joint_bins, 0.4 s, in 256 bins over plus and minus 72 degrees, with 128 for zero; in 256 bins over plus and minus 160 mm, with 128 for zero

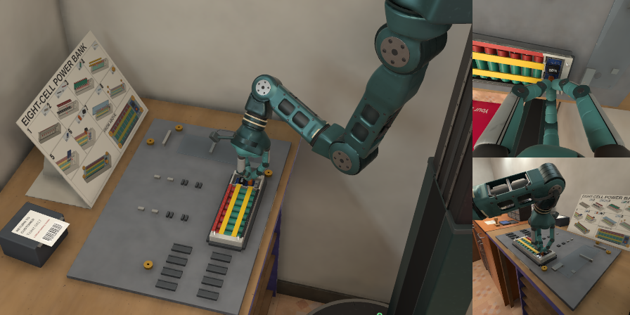R joints 44 8 99 42 -108 96, 367 -181 67, 0 0 -100, -60 -80 0, 0, tips 0 -9 154, 8 5 154, -7 4 154. Torso joints 833. Base. Camera 436 1035 1267, -2 -73 -68, -100 3 0

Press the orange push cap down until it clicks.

130 128 123 127 131 123 0 128 131 126 125 127 126 131 126 126 128 128 128 128
